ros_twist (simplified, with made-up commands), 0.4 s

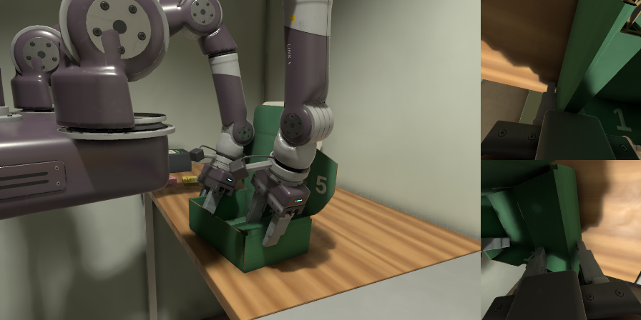R 325 -157 73, 1 42 -91, -10 -90 -42, 50. L 330 63 26, -45 5 -89, -11 -99 0, 19. Base. Camera -80 -589 323, 62 76 -20, 78 -63 1

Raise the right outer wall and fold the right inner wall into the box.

right_twist: {linear: {x: -0.029, y: 0.009, z: -0.064}, angular: {x: -0.68, y: 0.69, z: 0.15}}
right_gripper: {position: 0.044}
left_twist: {linear: {x: 0.000, y: 0.001, z: 0.000}, angular: {x: 0.00, y: 0.00, z: 0.00}}
left_gripper: {position: 0.019}
cmd_vel: {linear: {x: 0.000, y: 0.000}, angular: {z: 0.000}}
